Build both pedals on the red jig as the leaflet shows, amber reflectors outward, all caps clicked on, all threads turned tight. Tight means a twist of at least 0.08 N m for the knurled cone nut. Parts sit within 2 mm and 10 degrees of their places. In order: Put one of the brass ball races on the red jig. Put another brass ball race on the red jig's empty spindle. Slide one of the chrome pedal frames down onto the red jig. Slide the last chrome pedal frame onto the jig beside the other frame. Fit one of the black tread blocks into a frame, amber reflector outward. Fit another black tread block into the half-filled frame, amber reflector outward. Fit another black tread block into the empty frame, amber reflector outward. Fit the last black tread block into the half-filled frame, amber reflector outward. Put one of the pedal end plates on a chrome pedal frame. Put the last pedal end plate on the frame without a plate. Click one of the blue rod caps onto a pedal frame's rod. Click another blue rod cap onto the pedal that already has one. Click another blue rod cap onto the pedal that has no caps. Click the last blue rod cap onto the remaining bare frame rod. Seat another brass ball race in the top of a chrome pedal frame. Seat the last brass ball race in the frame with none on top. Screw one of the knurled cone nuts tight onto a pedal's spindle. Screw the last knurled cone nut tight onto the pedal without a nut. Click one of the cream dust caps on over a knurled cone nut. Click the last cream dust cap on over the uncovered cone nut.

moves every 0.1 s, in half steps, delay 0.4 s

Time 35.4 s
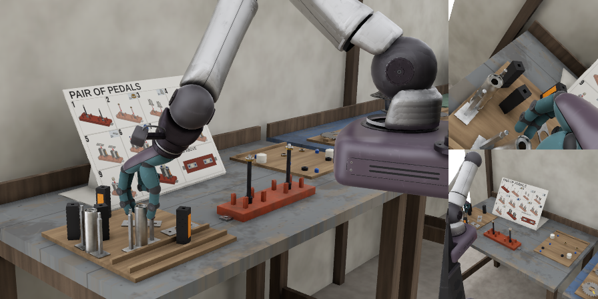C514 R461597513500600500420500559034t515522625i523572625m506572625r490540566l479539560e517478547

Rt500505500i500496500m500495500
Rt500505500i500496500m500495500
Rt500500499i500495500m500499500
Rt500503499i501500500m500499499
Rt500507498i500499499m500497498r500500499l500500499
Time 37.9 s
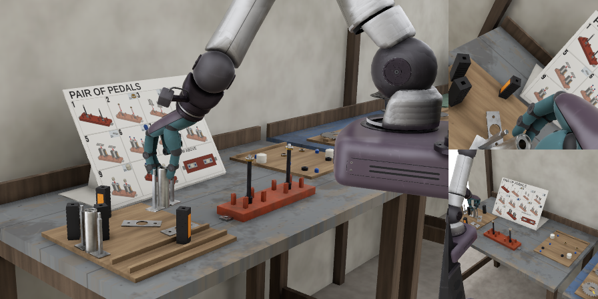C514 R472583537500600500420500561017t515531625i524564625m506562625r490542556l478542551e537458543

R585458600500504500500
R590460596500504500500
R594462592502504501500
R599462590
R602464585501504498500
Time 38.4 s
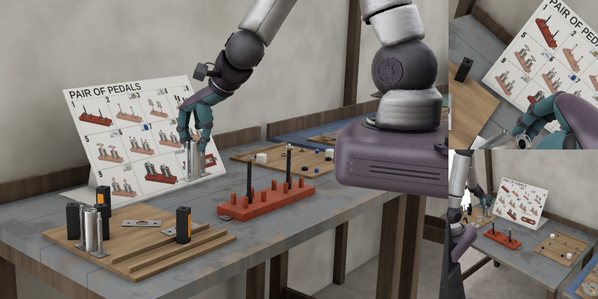C514 R487574559500600500422500562017t515531624i524564625m507562625r490543556l478542551e557449542

R605464581501504498500
R609468576500506500500e552490465
R612470573t502511497i498495498e546494472
R617474570500504500500e537496475
R614478565
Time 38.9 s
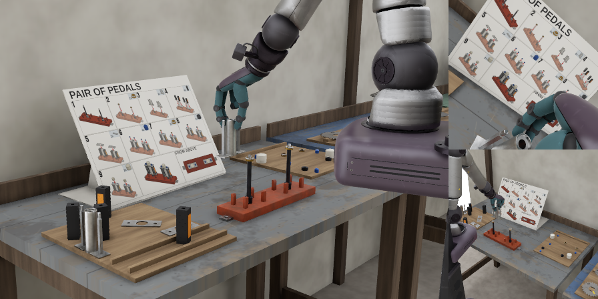C514 R507566579500600500424500565017t515531624i524564625m507562625r490543556l478542551e572444534

R601488553
R582498541
R559508528
R537512517
R519514508
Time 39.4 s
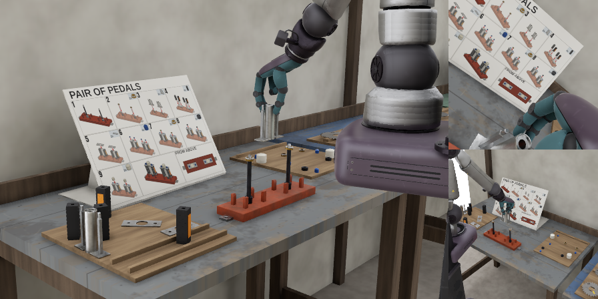C514 R530561593500600500425500567017t516531625i523564625m507562625r490543556l478542551e581443528

R506512502
hold
hold
hold
R502500501
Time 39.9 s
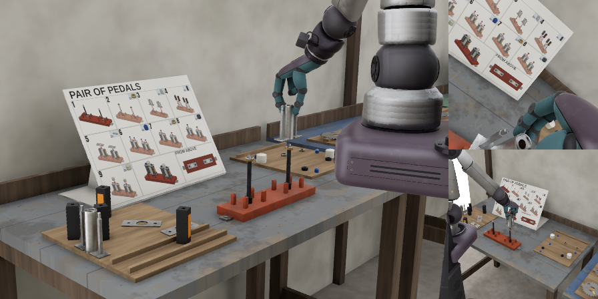C514 R540562598500600500425500567017t516531625i523564625m507562625r490543556l478542551e582443530

hold
R502502499
R507504498502502501500
R507506498
R507508498
R504508499
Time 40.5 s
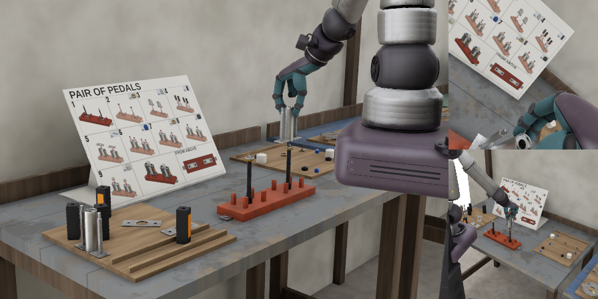C514 R540563598500600500425500567017t516531625i523564625m507562625r490543556l478542551e582443531

R502510499
R502508501
R501508498t500511497m500496499
R500508500
R501510498
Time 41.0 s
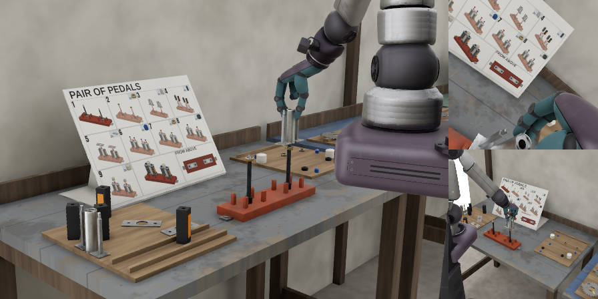C514 R541565598500600501426499567017t516531625i523564625m507562625r490543556l478542551e582443532

R500510500
R501510498
R502508501
R502508499
R502508501
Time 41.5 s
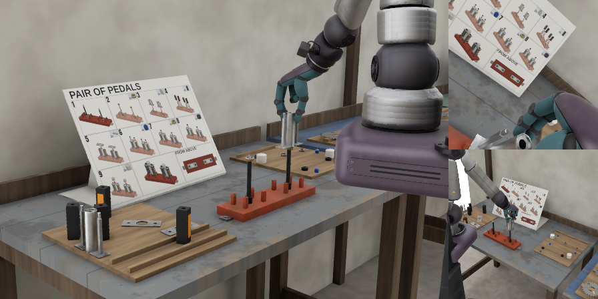C514 R540567598500600501426499567017t515532624i523564625m507563626r490543556l478542551e582443534

R501508498
hold
R501506498
hold
hold
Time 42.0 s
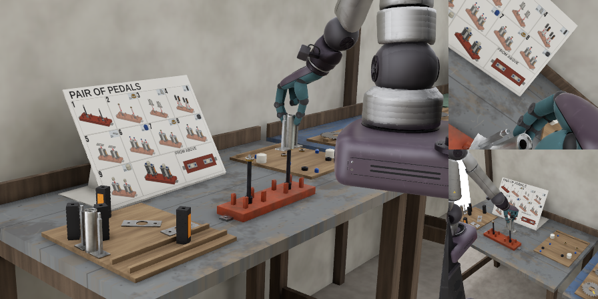C514 R541568598500600501426499567017t515532624i523564625m507563625r490543556l478542551e582444537

hold
Rt501506498i500497499m500497499
R502500501t500501500i500499500m500499500
R502496501t500498500i500502500m500502500
R502490501t500496500i500504500m500504500
R500484500t500493500i500507500m500508500r500499501l500499501
R501478498m500506500r500499502
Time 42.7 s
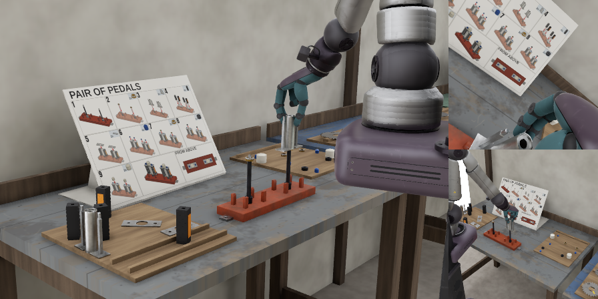C514 R540569598500600501426499567017t515532624i523564625m507563625r490543556l478542551e582444537

R501474498t500496500i500501500r500498506l501498505
R501472498r500499504l500499503
R500474500r500499507l501499505
R502476501r500499505l500499504
R502484501l501499504
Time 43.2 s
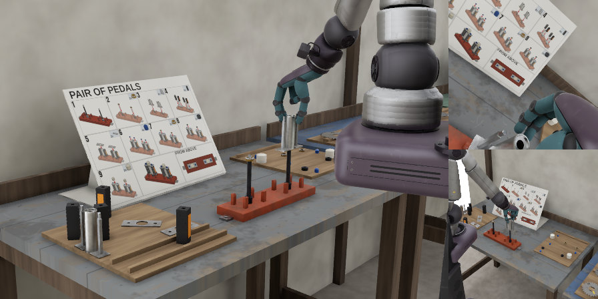C514 R541567598500600501426499567028t515526625i524570625m507568626r490543556l478541551e582444535

hold
Rr500500501
hold
hold
hold
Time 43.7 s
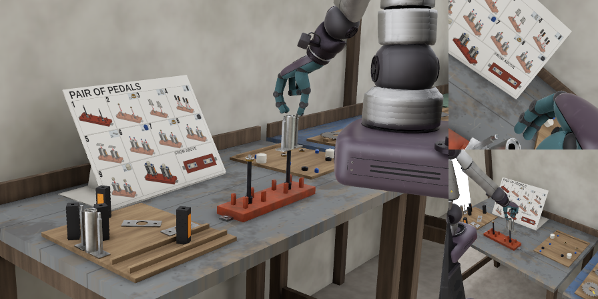C514 R541562598500600501426499567031t515524624i524570625m507570626r490540565l478539558e582443529

hold
R498500499
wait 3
Rt500506500i500496501m500493500
R501498498502500501500t500512500i500490501m500488500
R501500498i500489500
R501502498503500503500t501514496i499492498m499493497r500500499l500500499
Rt500503500i500496500m500498500r499500500l500501500
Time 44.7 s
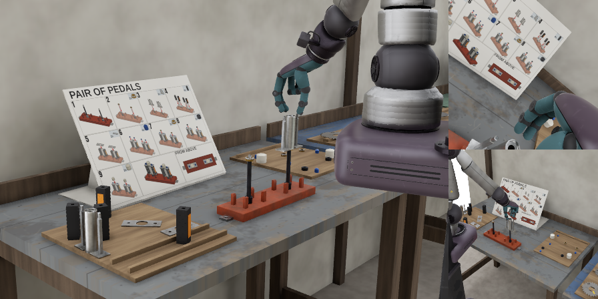C514 R540562598500600501426499567031t515524624i524570625m507570626r490540566l479539559e582443528

Rt502514495i499492498m499492497r500500499l500501499
R502502499501500502500t503525488i498485494m499486494r500500497l500501498
Rt500503499i500497499m500498499r501500500l500500501
R501502498501500502500t499490504i501504502m501506503r500500501
R501502498503500503500i500504501l500500501
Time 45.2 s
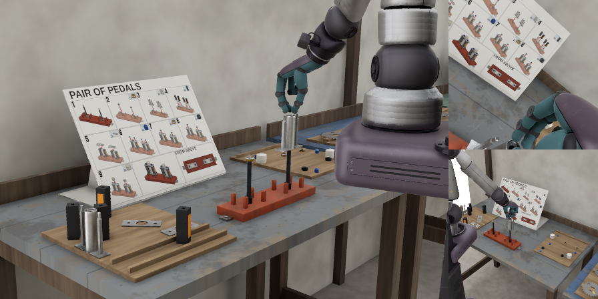C514 R540562598499600503426498567004t515539623i523558625m506558624r490540566l479539559e582443528

Ri500503501l500500501
R502502499501500504500i500501500m500501500
R502502501t500499500
R502504501l501500500
R500506500
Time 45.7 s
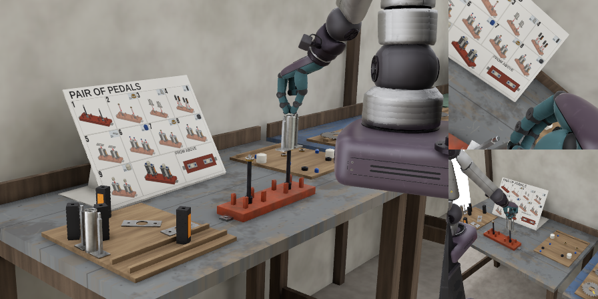C514 R540562598497600504426496567003t515539624i524557625m506557625r490540565l478539559e582443529

R501508498
R501510496
R503514497
R503522497500502500500m500501501
R503528497
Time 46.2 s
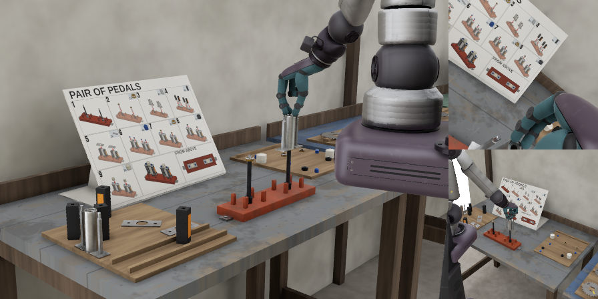C514 R540563598495600504426494567007t515536624i524558625m506558625r490540566l479539560e582443530

R501538496501504498500m500502502
R501544496499504498500
R501554498498506499500
R501560498498506499500m501503503
R501560498
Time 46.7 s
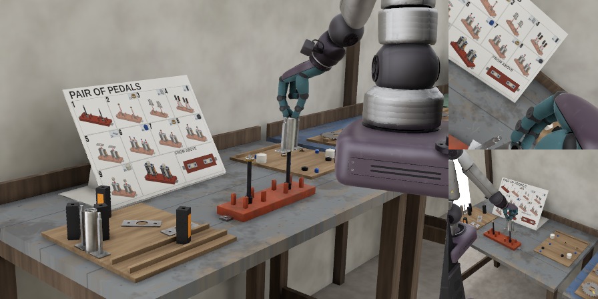C514 R540565598495600505427493568006t515536624i524558625m506557624r490540566l479539560e582443532

R503554497m501504503
R505546497
R505538497m500504503
hold
Rt500498501m500504504
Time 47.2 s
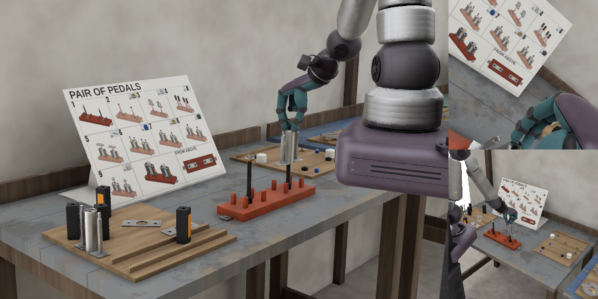C514 R540573598496600505429493570006t515536624i524558625m506557624r490540566l479539560e580445542

hold
R504514495
hold
Rt499497500m501505503
R504516495
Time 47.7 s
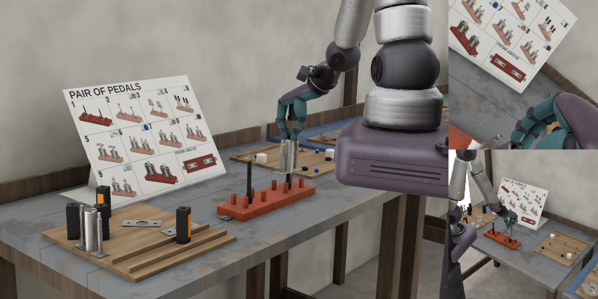C514 R540578598496600506429493570005t515537624i524558625m506557625r490540566l479539560e578447548

R504520495498496499500m501506503
R503526497496494499500e487512530
R503532497496490499500e483516537
R501536496496490499500m500506504e479520544
R504542495e474522546
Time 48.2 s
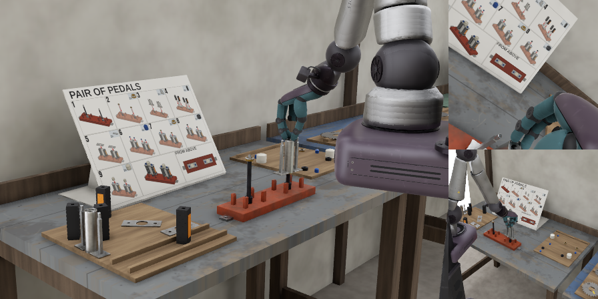C514 R540578598496600506429493570006t515536624i524558625m506557625r490540566l479539560e577447548

R504542495e470524545
R503540497t500500501m501507505e469524541
R503532497e473520534
R503524497
Rt500502500m500508505
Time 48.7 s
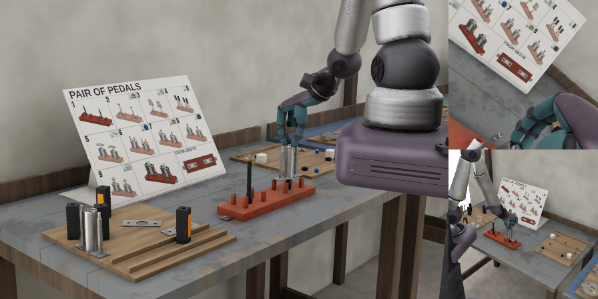C514 R540582598495600505425493566008t515534624i524558625m506557624r490540566l479539560e575449553

Rt501502499
Rt501503499
Rm501509505
Rt501497500i500506500m501515505
R506516495t501486499i501517499m500526503
R503510497t502484499i500519499m500528504
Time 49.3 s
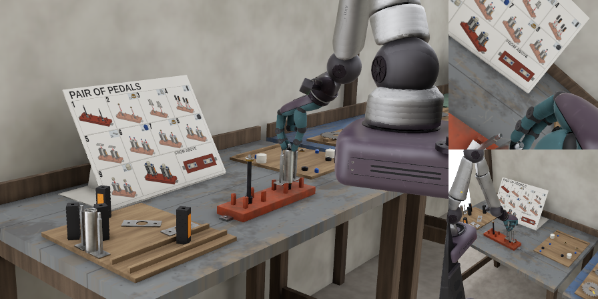C514 R540584598495600506425492566008t514534625i524558625m506557625r490540566l479539560e571451556

R502502499t501488499i500512499m500529504
R500494500t500496500i499501500m500525504
R500482500t499501501i500497501m500495499
R501476498i500497501m500486498
R499468498m500485498
R494462492t500501500i500499500
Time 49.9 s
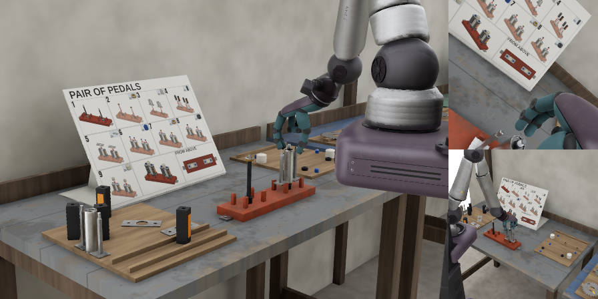C514 R541585597496600505425494566043t516521624i524575624m506582628r490540566l479539560e571451556

R474456476500496500500
R451458454500492500500
R424468432500482500500
R407480418500474500500
R403492413498464499500
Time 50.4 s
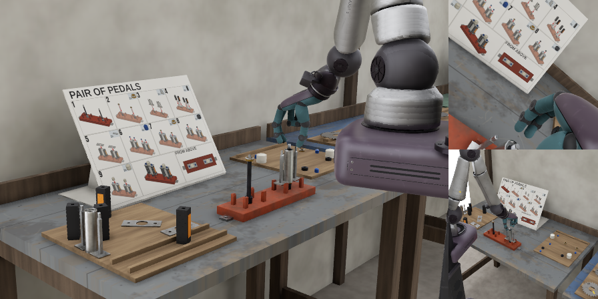C514 R540580597496600504425494566036t515521625i524572625m506573625r490540566l479539560e574448550

R403500413498458499500
R408504416498454499500e485504510
R409506419498452499500
R411508419499452498500
R411510421500452500500
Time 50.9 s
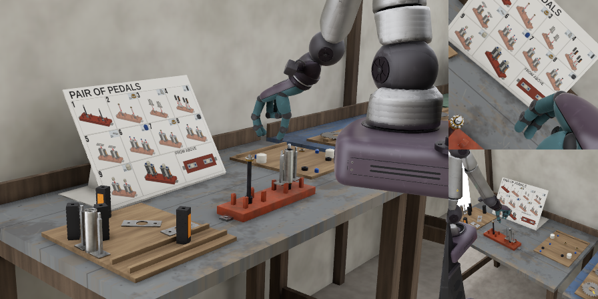C514 R527574586496600504419494558035t515522625i524572625m506572625r490540566l479539560e573445538

R411512419500452500500
R411512419498452499500e461520541
R411512419499452498500e462524549
R411512421499452498500
R411512421500452500500
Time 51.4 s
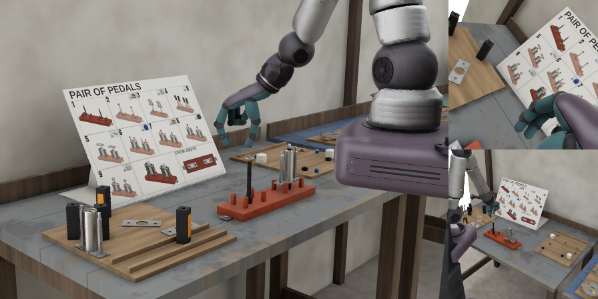C514 R508575568497600502404496528035t515522625i524572625m506572625r490540566l479539560e568446541

R411512421500452500500e445538551
R413512422500452500500e431534523
R413512422500452500500e416530494
R413514420500452500500e409528469
R413514420501452498500e407530456
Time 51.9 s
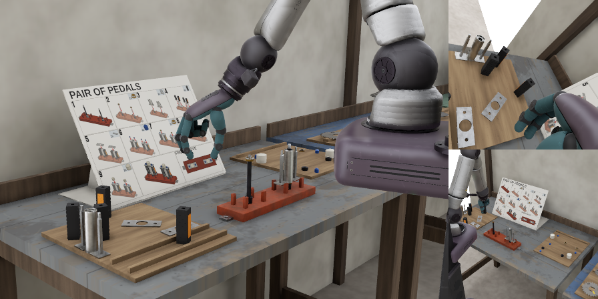C514 R487578550498600500401498489035t515522625i524572625m506572625r490540566l479539560e559452551

R413514420501452498500e408534452
R411514419501454498500
R408516416501456498500
R405518413500460500500
R411518419500470500500
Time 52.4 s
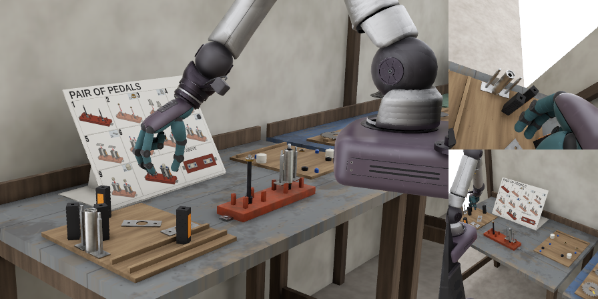C514 R469581535499600500409499459035t515522625i524572625m506572625r490540566l479539560e542458550

R423516429500480500500
R443514447
R459510463501494502500
R475508478
R487504488
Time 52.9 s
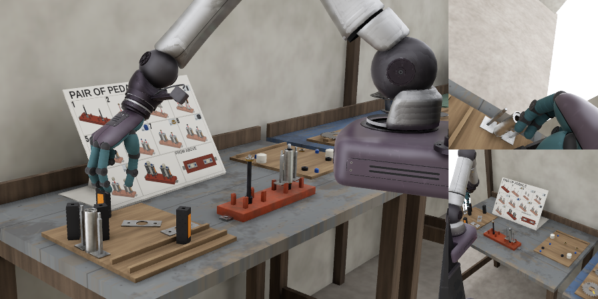C514 R448585515501600500428500431035t515522625i524572625m506572625r490540566l479539560e524468540

R495502494
hold
hold
hold
hold
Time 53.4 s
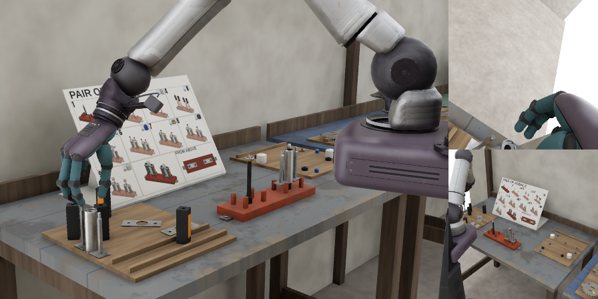C514 R439588507500600501432501427035t515522625i524572625m506572625r490540566l479539560e517473535

hold
hold
R504498501
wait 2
R504512501498500499500
R506528500e486518504
R506538500
R504538499
R504530499
R502520501
